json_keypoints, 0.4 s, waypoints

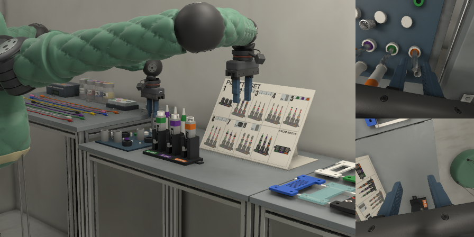R 727 -465 274, 0 0 -100, -100 -7 0, 46. L 930 254 84, 0 0 -100, 0 100 0, 26. Camera -619 -1731 591, 64 74 -20, 76 -65 0
{"right": {"points": [726.7, -465.4, 393.8, 759.7, -462.6, 273.8, 693.9, -467.5, 273.7]}, "left": {"points": [930.3, 254.0, 204.3, 930.2, 277.1, 84.3, 930.3, 231.0, 84.3]}}

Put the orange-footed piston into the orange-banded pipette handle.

{"right": {"points": [725.8, -465.9, 394.1, 758.9, -463.0, 274.2, 693.2, -467.9, 274.0]}, "left": {"points": [928.6, 253.2, 201.9, 928.6, 263.4, 81.9, 928.6, 243.3, 81.9]}}
